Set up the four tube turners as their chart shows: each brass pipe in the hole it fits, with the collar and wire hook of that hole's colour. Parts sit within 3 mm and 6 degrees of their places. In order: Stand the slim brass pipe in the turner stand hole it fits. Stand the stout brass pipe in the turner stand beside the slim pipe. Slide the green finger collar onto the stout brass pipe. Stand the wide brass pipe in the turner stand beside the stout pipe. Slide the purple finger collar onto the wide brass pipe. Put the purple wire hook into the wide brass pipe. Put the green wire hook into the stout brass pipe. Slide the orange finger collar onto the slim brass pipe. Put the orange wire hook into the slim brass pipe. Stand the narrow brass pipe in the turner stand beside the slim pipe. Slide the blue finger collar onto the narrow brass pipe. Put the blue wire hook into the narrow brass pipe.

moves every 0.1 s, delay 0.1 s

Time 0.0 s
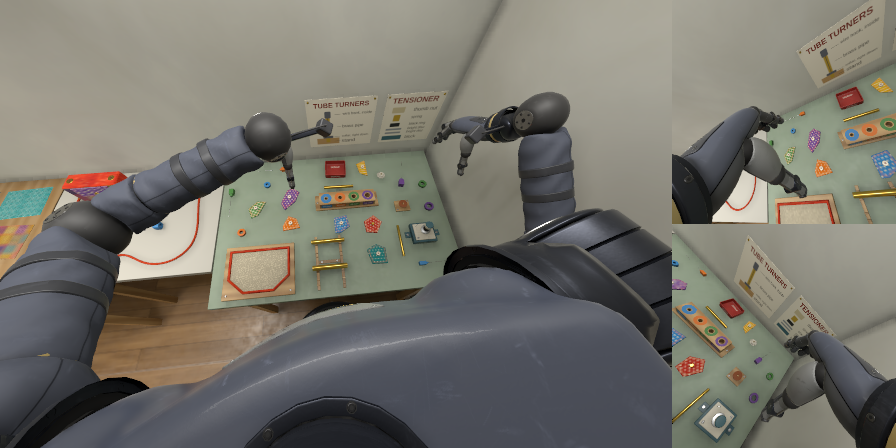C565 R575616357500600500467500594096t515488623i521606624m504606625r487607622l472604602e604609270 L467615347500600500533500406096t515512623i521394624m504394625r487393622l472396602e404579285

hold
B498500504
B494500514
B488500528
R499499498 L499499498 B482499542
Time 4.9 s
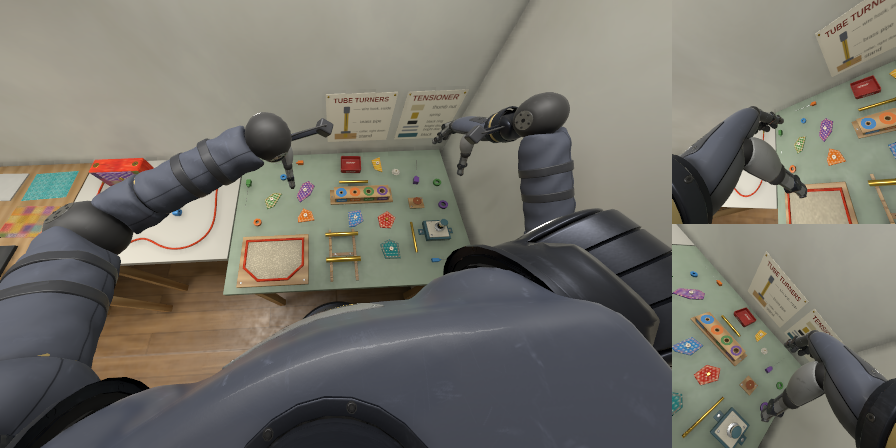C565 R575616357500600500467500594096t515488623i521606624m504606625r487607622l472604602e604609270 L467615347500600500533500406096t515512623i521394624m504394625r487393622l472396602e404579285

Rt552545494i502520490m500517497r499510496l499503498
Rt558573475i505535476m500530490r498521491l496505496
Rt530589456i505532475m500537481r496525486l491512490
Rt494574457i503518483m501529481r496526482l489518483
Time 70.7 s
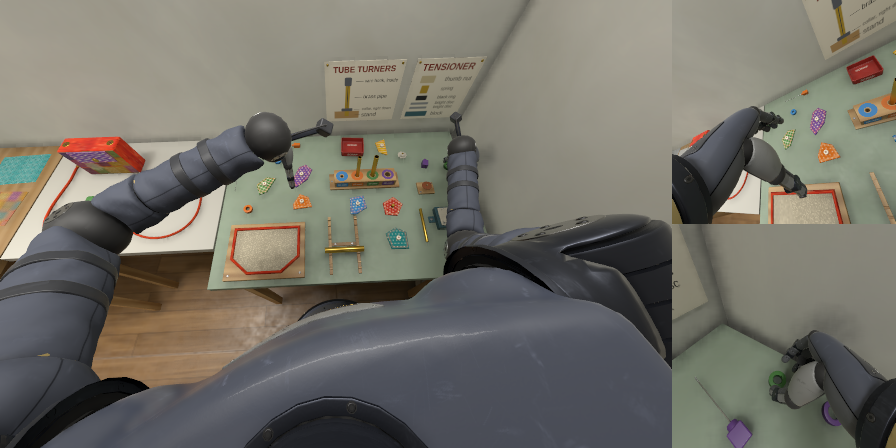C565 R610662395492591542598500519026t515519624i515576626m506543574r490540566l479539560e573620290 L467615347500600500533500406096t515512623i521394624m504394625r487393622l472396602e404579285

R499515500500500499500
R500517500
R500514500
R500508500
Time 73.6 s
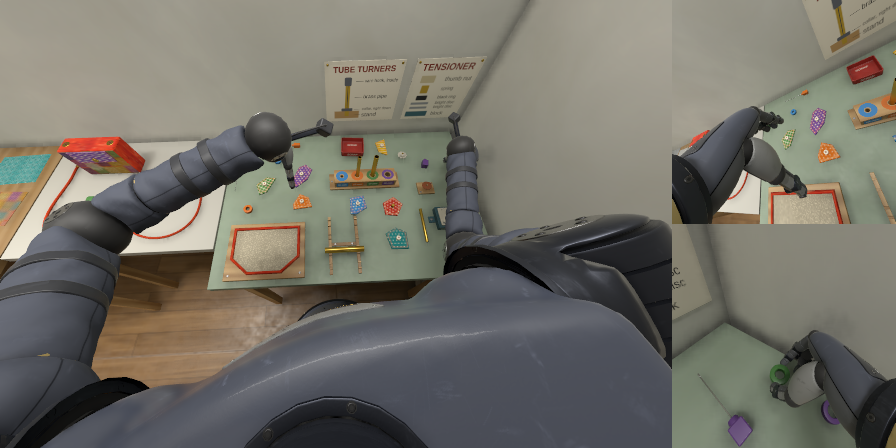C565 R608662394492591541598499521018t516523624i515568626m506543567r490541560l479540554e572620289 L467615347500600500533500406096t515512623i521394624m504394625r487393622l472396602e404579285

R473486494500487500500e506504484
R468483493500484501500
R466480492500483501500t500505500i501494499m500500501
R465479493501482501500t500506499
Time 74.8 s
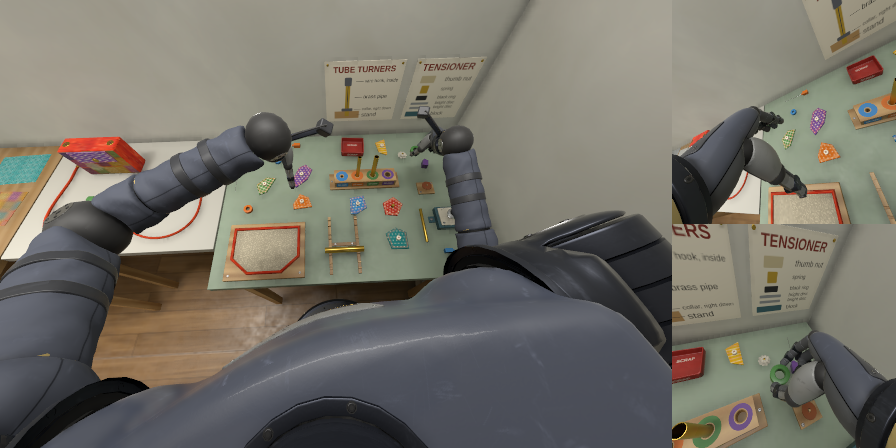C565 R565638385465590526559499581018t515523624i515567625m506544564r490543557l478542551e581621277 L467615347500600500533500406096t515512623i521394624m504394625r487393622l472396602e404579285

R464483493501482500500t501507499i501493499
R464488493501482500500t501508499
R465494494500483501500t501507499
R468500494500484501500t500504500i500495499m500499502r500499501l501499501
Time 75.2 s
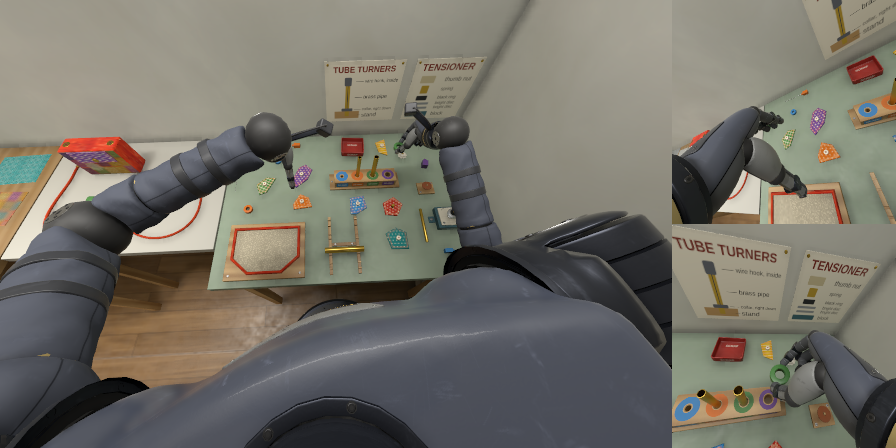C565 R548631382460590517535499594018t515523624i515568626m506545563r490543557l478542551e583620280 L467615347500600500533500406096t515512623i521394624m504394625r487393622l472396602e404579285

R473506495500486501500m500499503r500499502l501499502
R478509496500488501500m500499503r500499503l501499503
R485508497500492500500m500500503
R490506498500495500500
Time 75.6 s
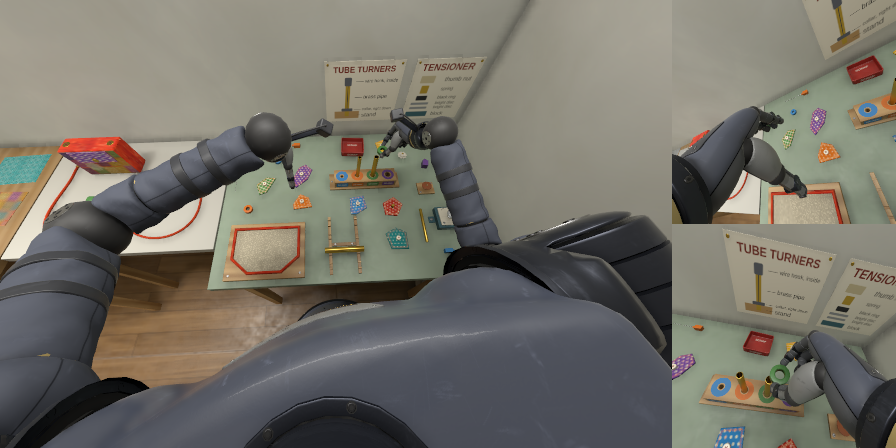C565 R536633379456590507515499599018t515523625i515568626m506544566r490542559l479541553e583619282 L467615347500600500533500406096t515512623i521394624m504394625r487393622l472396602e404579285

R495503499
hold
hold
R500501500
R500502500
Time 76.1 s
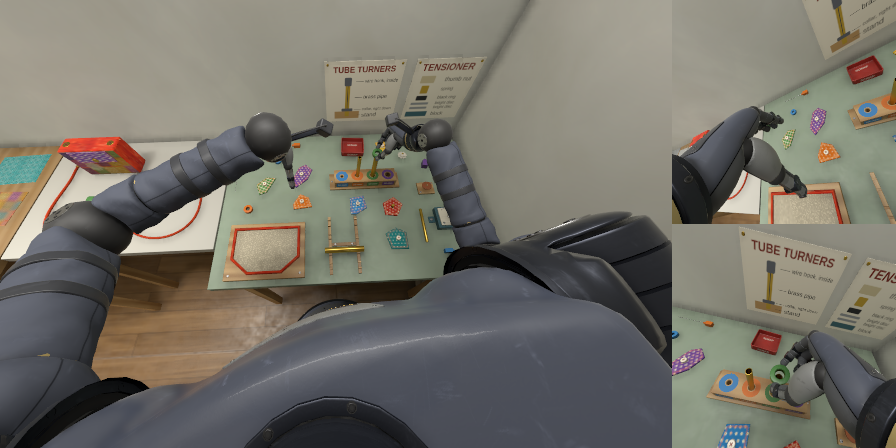C565 R534635379456590505510499599018t515523625i515568626m507544567r490542560l479541554e582619282 L467615347500600500533500406096t515512623i521394624m504394625r487393622l472396602e404579285

R500505500499500499500
R500507500
R500511500
R500516500
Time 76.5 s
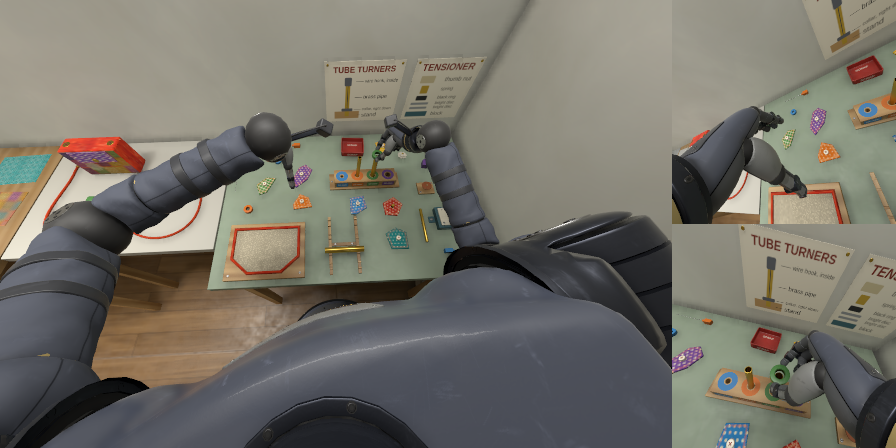C565 R534637379457590505510500599018t515523625i515568626m507544568r490542560l479541554e582619282 L467615347500600500533500406096t515512623i521394624m504394625r487393622l472396602e404579285

R500523500
R500528500
R500532499
R500533499
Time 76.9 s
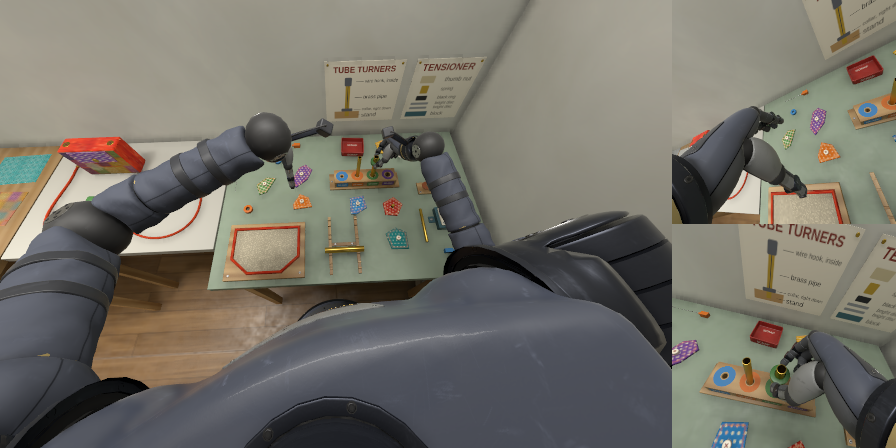C565 R534646379457590505510500599018t515523625i515568626m507544568r490542560l479541554e581621279 L467615347500600500533500406096t515512623i521394624m504394625r487393622l472396602e404579285

R500530500
R500524500t500504499i501496499
R500515500t500501500i500499500
R500508500t500499500i500501500
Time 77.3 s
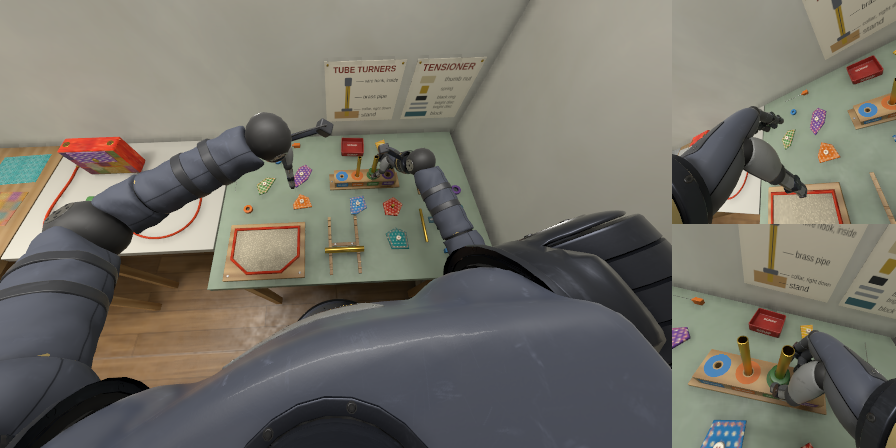C565 R534659379457590504510500600018t515523625i515568626m507544568r490542560l479541554e579622277 L467615347500600500533500406096t515512623i521394624m504394625r487393622l472396602e404579285

Rt500498500i500502500
Rt500496500i500503500
Rt500495500i500504500
Rt500495500i500508500m500500502r500500502l500500502
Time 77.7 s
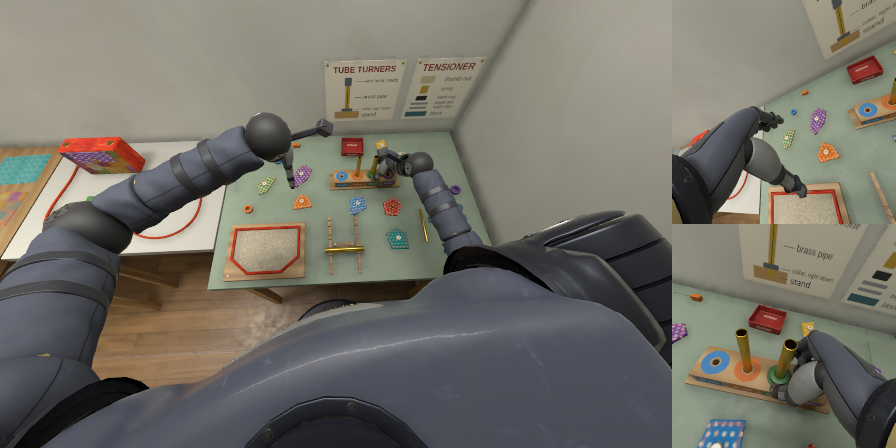C565 R534661379457590505510500599022t515520625i515570626m507544568r490542560l479541554e578622276 L467615347500600500533500406096t515512623i521394624m504394625r487393622l472396602e404579285

Rt500497500i500506500m500499504r500498503l500498503
Rt500499500m500499505r500498503
R501499499m500500504r500499503l500499503
R504495499
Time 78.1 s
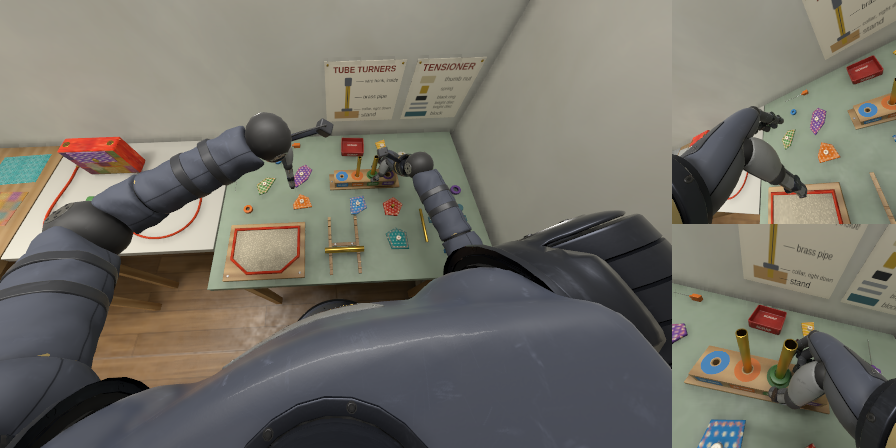C565 R534661379457590505510500599029t515516625i515577626m506543571r490540563l479539557e578622276 L467615347500600500533500406096t515512623i521394624m504394625r487393622l472396602e404579285

R507491497r500500502
R511485493500499499500i500499500m500500501r500500502l501500501
R513482490
R510485490500499499500
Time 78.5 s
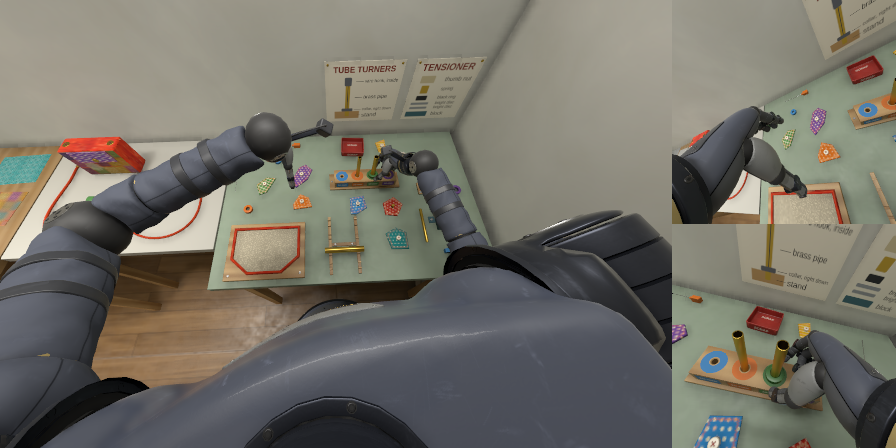C565 R537657377457590504510500600029t515516625i515577626m506544574r490540565l478539559e581622275 L467615347500600500533500406096t515512623i521394624m504394625r487393622l472396602e404579285

R506491491
R502495496500500499500
hold
hold
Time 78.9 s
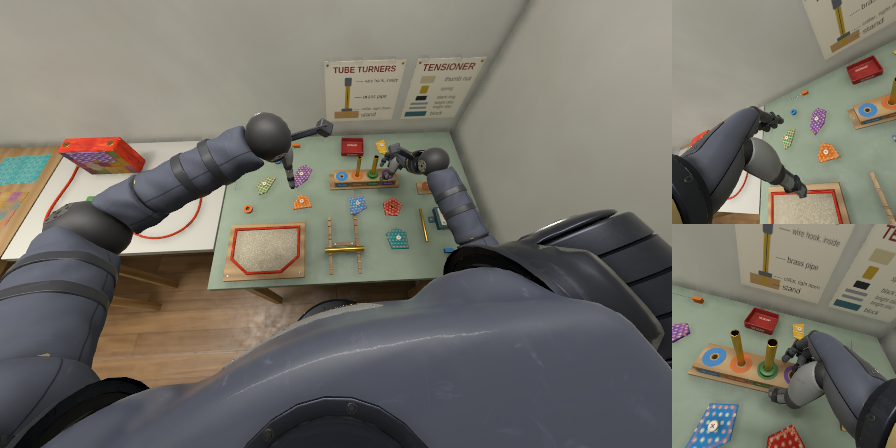C565 R540653374459591504509499600029t515516625i515577626m506544574r490540566l479539559e585621273 L467615347500600500533500406096t515512623i521394624m504394625r487393622l472396602e404579285

R500500500
Ri500501500
Rt500497500i500505500
Rt500488501i500515501
Rt500478500i500523499
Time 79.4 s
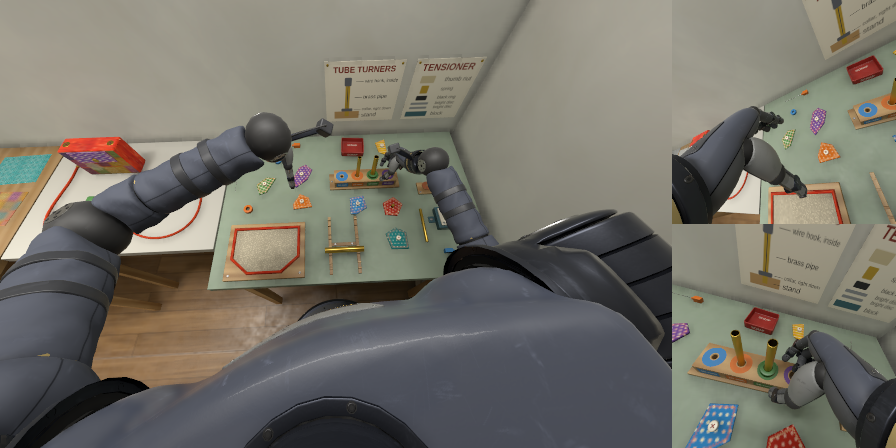C565 R540653374459591504509500600032t515515625i515580626m506544574r490540566l479539559e585621273 L467615347500600500533500406096t515512623i521394624m504394625r487393622l472396602e404579285

Rt500476498i500523497
Rt500483497
hold
hold
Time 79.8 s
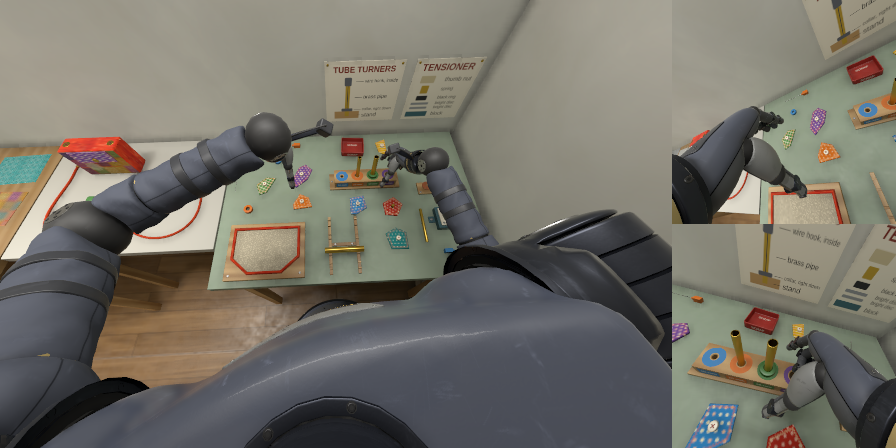C565 R540653374459591504509500600070t515490623i515605624m506544574r490540566l479539559e585621273 L467615347500600500533500406096t515512623i521394624m504394625r487393622l472396602e404579285

hold
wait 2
R499494498500500499500t500513502i500487502
R498488496t500516500i500482498
R497479494500499498500t500516497i500484496
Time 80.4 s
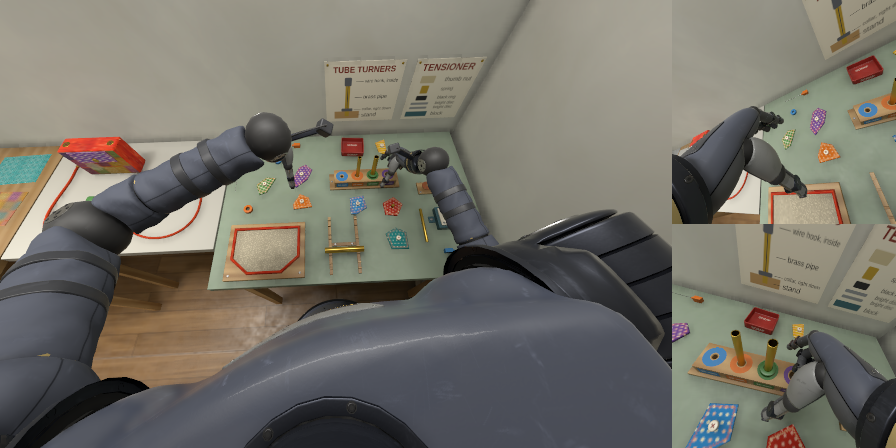C565 R539652374459591504509500600068t515490623i515603624m506544574r490540566l479539559e585620273 L467615347500600500533500406096t515512623i521394624m504394625r487393622l472396602e404579285

R495470492500499497500t500511491i500488487
R493459490500498495500t501512484i501489485
R491454487499498494500t501510486i502490488
R489457484499498494500t501512491i502490495
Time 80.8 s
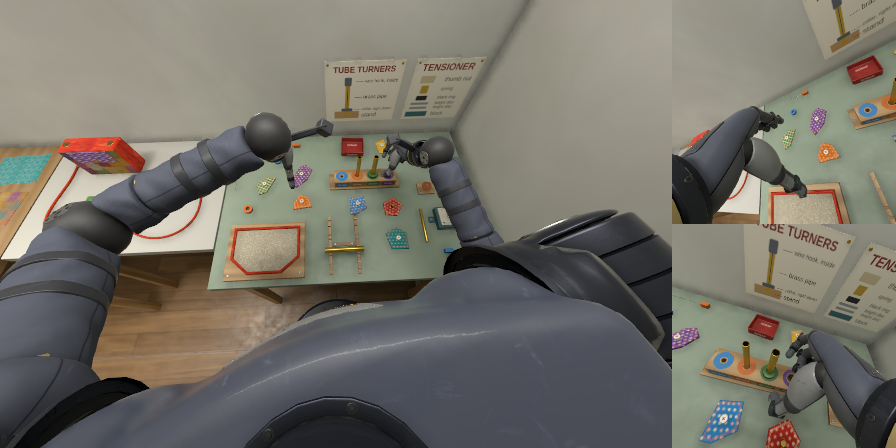C565 R537639370463593504508499600037t516510616i515580613m506544574r490540566l479539559e587619275 L467615347500600500533500406096t515512623i521394624m504394625r487393622l472396602e404579285

R486465480500498495500t501511497i501491499
R484479476500498494500t501507499i501495500
R481494471499498494500t500502500i500497500
R479510467499498494500
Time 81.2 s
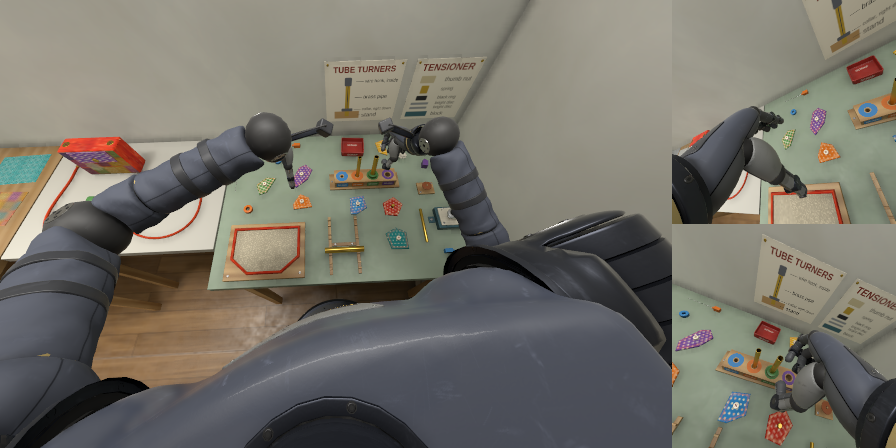C565 R532625362472596503505499600018t517523607i517569608m506544574r490540566l479539559e587618279 L467615347500600500533500406096t515512623i521394624m504394625r487393622l472396602e404579285

R477522463499498494500i500499500
R475529461500498494500t500499499
R474532461500498495500t500502499i500497499m500500499r500500499l500500499
R474533460500498495500t501503500i500499500m499500500r500501500l500500501
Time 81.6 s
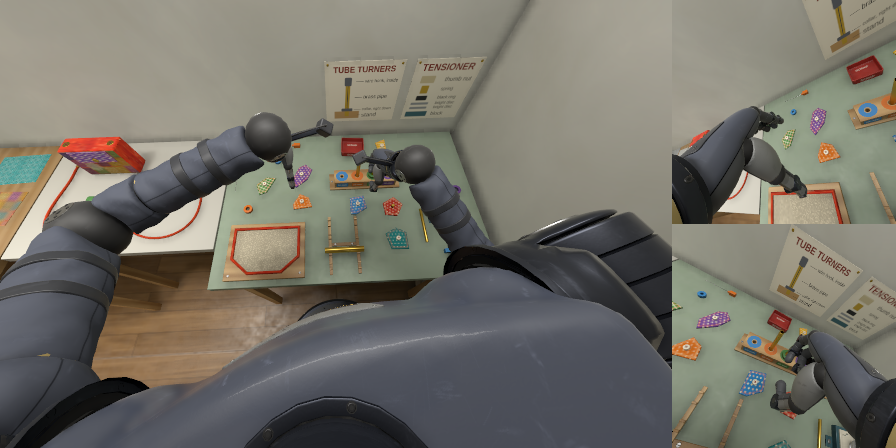C565 R523633347481598501502499600018t517523607i517568608m506544574r490540566l479539559e584621271 L467615347500600500533500406096t515512623i521394624m504394625r487393622l472396602e404579285

R475533460499498494500t500502499i500498499l500501500e491506473
R475533460499497494500t501501500i500501500m500500501r500500501l500500501e491505475
R475533461500498494500t500501500e488505474
R476532462500498494500
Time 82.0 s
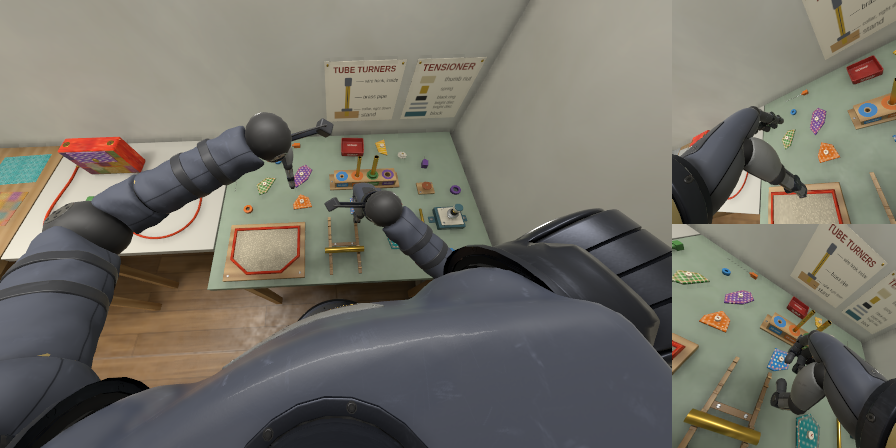C565 R512647329489599500499500600015t517525606i517567607m506544574r490541566l479539560e580624258 L467615347500600500533500406096t515512623i521394624m504394625r487393622l472396602e404579285

R477530463500498494500
R480525468500498496500
R484520475499499497500
R489515483499499497500
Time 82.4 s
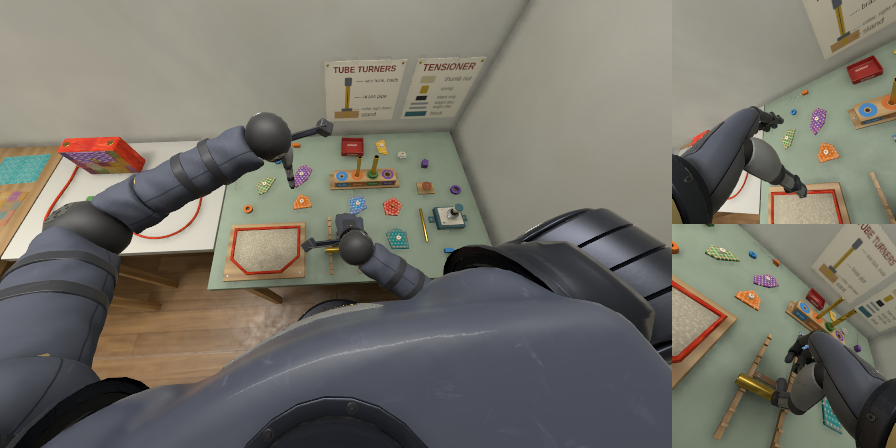C565 R502660314497600501496499600015t517526606i517568607m506544575r490540566l479539560e574626248 L467615347500600500533500406096t515512623i521394624m504394625r487393622l472396602e404579285

R493510489
R497505494
hold
hold
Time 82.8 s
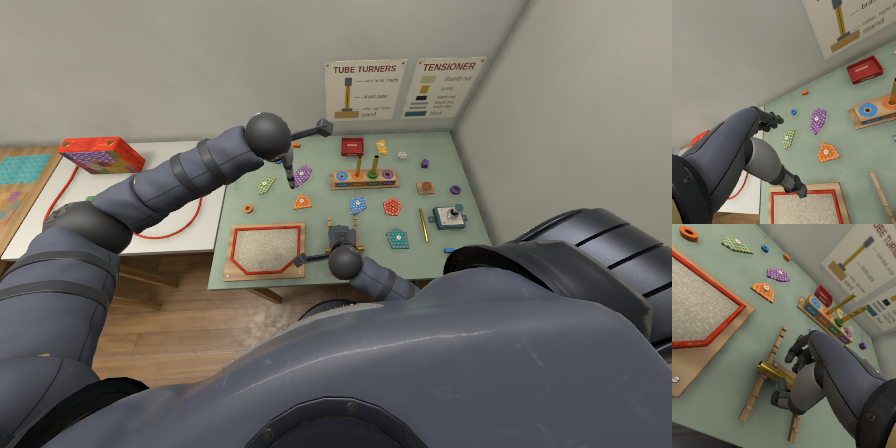C565 R499664308500600500495500600015t517526606i517568607m506544575r490540566l479539560e571626245 L467615347500600500533500406096t515512623i521394624m504394625r487393622l472396602e404579285

hold
R501505501
R501510501
R501515500
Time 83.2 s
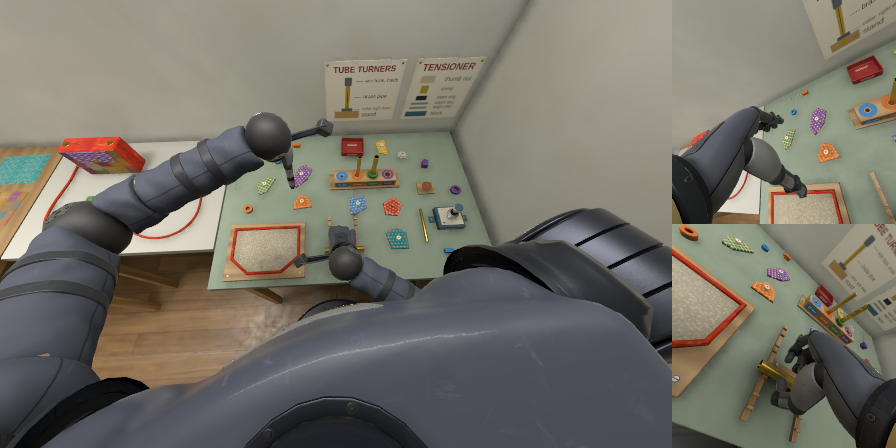C565 R499666308500600500495500600015t517526606i517568607m506544575r490540566l479539560e571626245 L467615347500600500533500406096t515512623i521394624m504394625r487393622l472396602e404579285

R500517500
R500514500
R500508500e502500503
R500504500
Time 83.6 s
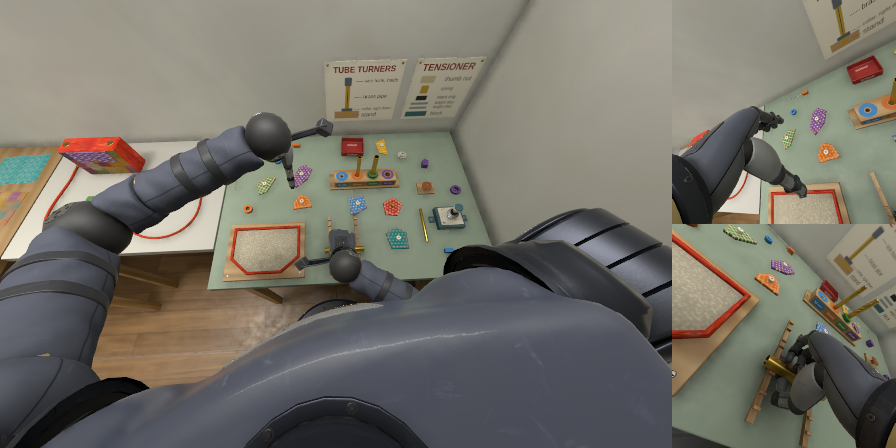C565 R499672308500600500495500600015t517526606i517568607m506544575r490540566l479539560e572626244 L467615347500600500533500406096t515512623i521394624m504394625r487393622l472396602e404579285

hold
R500500500
Rt500504500i500496500
Rt500505500i500495500
hold
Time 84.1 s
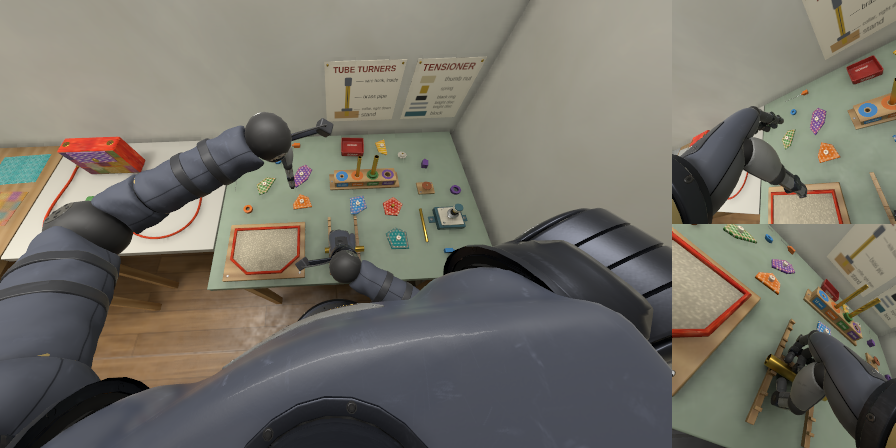C565 R499673309500600500495500600014t517527606i517567607m506544575r490540566l479539560e572626245 L467615347500600500533500406096t515512623i521394624m504394625r487393622l472396602e404579285

Ri500495500
Ri500495500
Rt500497500i500499500
Rt500500499i500499499m500500499r500500499l500500499
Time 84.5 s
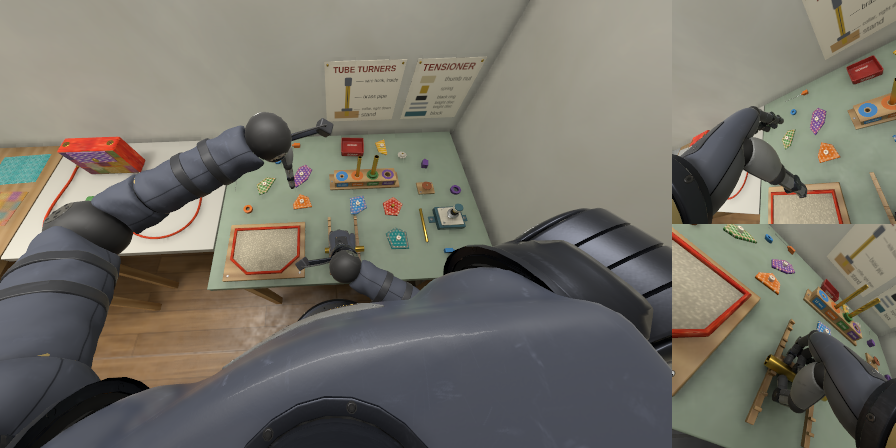C565 R499673309500600500495500600007t517531607i518562608m506544575r490540566l479539560e572626245 L467615347500600500533500406096t515512623i521394624m504394625r487393622l472396602e404579285

Rt501503498i501497498m500500497r500500497l501500497
hold
R500497500t501504498i501495498m500500497r500500497l501501497
R500493500t500504499m500500497r500500497l501500497
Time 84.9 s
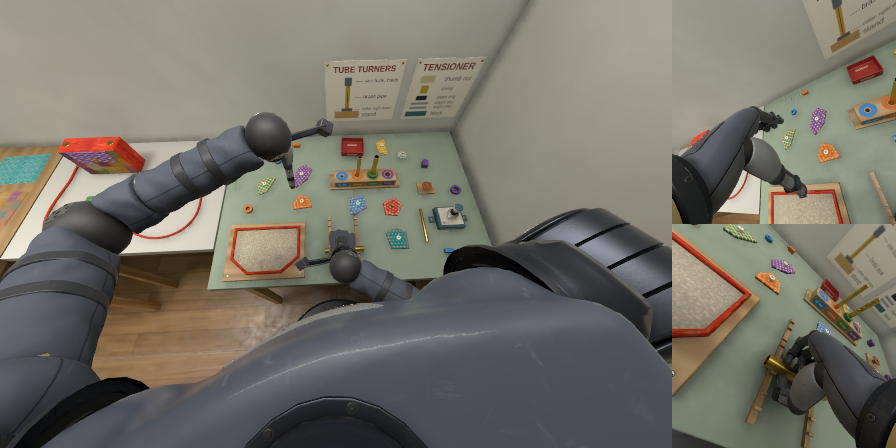C565 R499672309500600500495500600006t518531606i518561607m506544572r490540564l479539557e572626245 L467615347500600500533500406096t515512623i521394624m504394625r487393622l472396602e404579285

R500486500m500500497r500500497
R500478500i501495498m500500497r500500497l500500498
R500472500m500500497r500500497l500500498
R500471500
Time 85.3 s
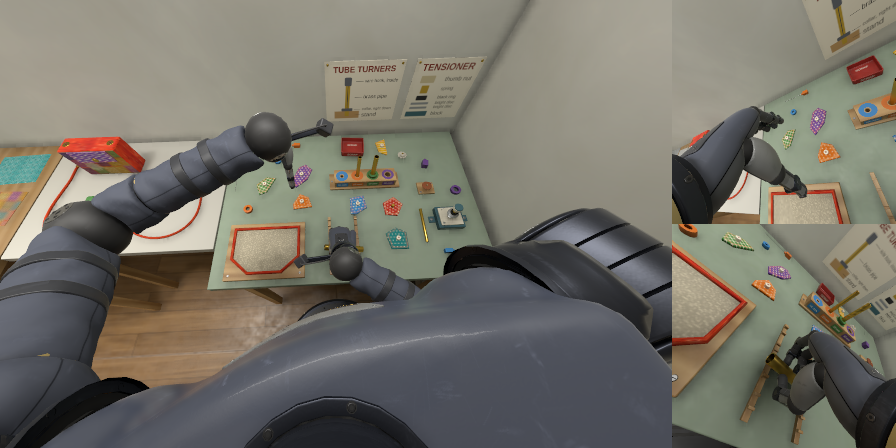C565 R499665309500600500495500600006t518532606i518561608m506544568r490540560l479539554e572626245 L467615347500600500533500406096t515512623i521394624m504394625r487393622l472396602e404579285

R500477500m500500497r500501497l500501498
R500484500
R500492500m500500497
hold
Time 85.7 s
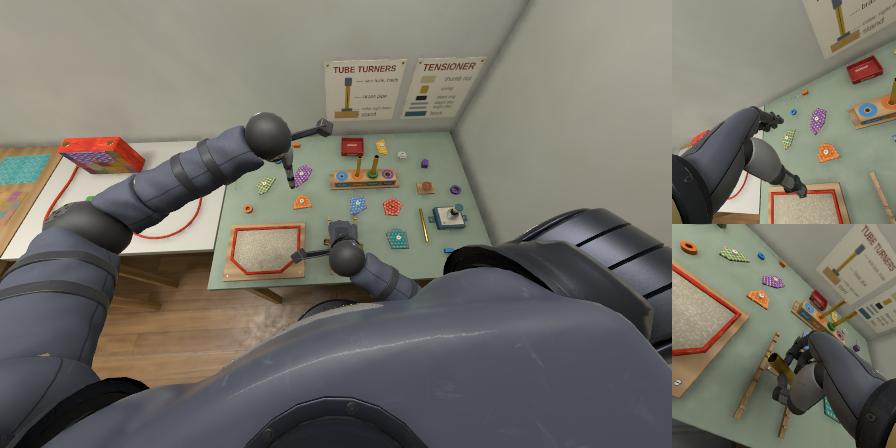C565 R499656309500600500495500600006t518532606i519561608m506544565r491541557l479540552e570626245 L467615347500600500533500406096t515512623i521394624m504394625r487393622l472396602e404579285

Rm500501498r499501499l500501499
hold
hold
R502498502501501501500r500502499l500501499
R505497506502502503500
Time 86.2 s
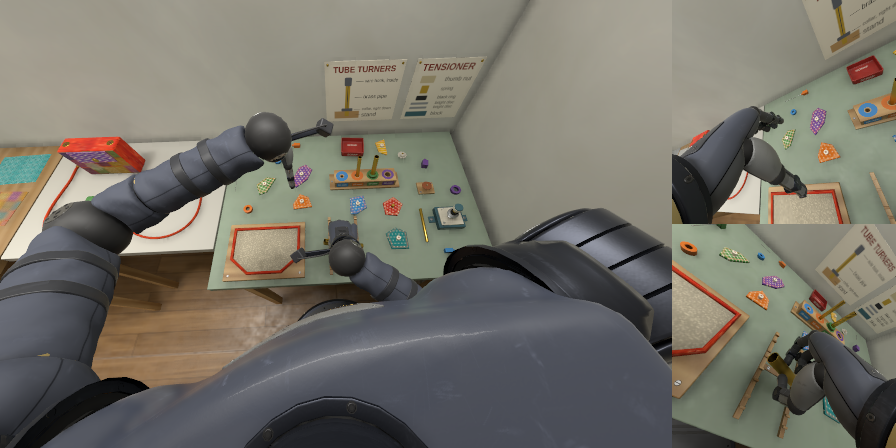C565 R499656309500600500495500600006t518532606i519561608m506545563r490542556l478541551e570626245 L467615347500600500533500406096t515512623i521394624m504394625r487393622l472396602e404579285

R508495511502503506500e513497503
R511493516502503509500
R516491521504505512500
R519489525505506514500
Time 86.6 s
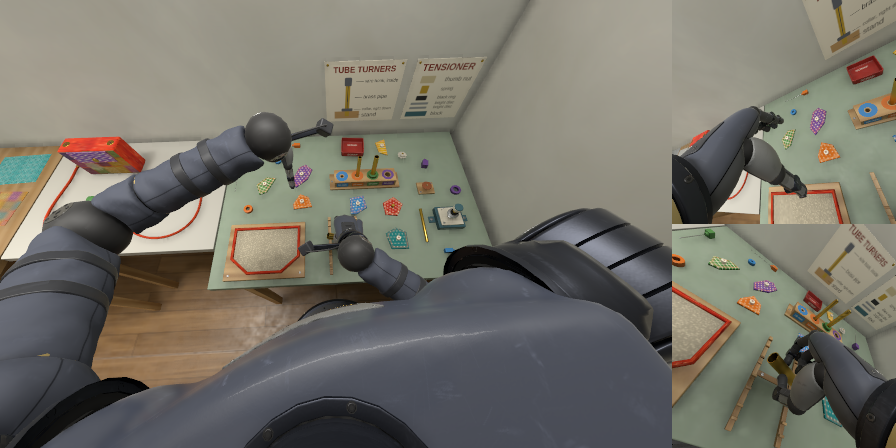C565 R502654313491600503499497600006t518532606i519561608m506545563r490543556l478542550e575625246 L467615347500600500533500406096t515512623i521394624m504394625r487393622l472396602e404579285

R520488527505506515500
R520488528505506515500
R520488528505507516500
R521488528505507516500
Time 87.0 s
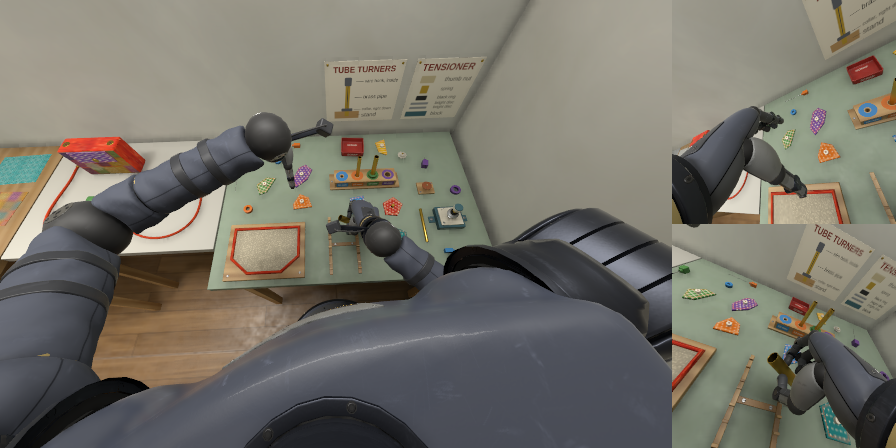C565 R510649325471595511509491599006t518532606i519561608m506545563r490543556l478542550e585621246 L467615347500600500533500406096t515512623i521394624m504394625r487393622l472396602e404579285

R521488528505507516500e520489500
R520489528505507516500
R520489529506507516500
R520489529506506516500
